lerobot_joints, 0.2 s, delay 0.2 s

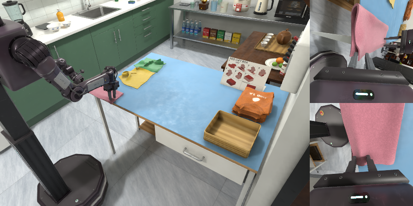R joints 18 -4 -5 65 -32 -93 -53, 487 -128 826, -17 0 -99, 99 1 -17, 30. L joints 15 28 -26 65 -64 -2 79, 454 109 826, 11 -76 -64, 0 -65 76, 22. Torso joints 872. Base. Camera -254 -1147 1739, 59 50 -63, 60 -80 -6
{"right_j1.pos": 17.7, "right_j2.pos": -3.9, "right_j3.pos": -4.6, "right_j4.pos": 65.1, "right_j5.pos": -32.0, "right_j6.pos": -93.0, "right_j7.pos": -52.9, "right_grip.pos": 28, "left_j1.pos": 14.8, "left_j2.pos": 27.8, "left_j3.pos": -25.8, "left_j4.pos": 65.2, "left_j5.pos": -64.4, "left_j6.pos": -2.5, "left_j7.pos": 79.0, "left_grip.pos": 20, "t1.pos": 872.3, "forward.pos": 0.0, "left.pos": 0.0, "turn_left.pos": 0.0}

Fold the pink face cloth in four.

{"right_j1.pos": 15.0, "right_j2.pos": -4.3, "right_j3.pos": -4.2, "right_j4.pos": 68.9, "right_j5.pos": -32.8, "right_j6.pos": -94.4, "right_j7.pos": -52.5, "right_grip.pos": 33, "left_j1.pos": 14.4, "left_j2.pos": 28.5, "left_j3.pos": -25.2, "left_j4.pos": 66.6, "left_j5.pos": -65.0, "left_j6.pos": -2.6, "left_j7.pos": 79.9, "left_grip.pos": 20, "t1.pos": 872.3, "forward.pos": -0.1, "left.pos": 0.1, "turn_left.pos": 0.0}
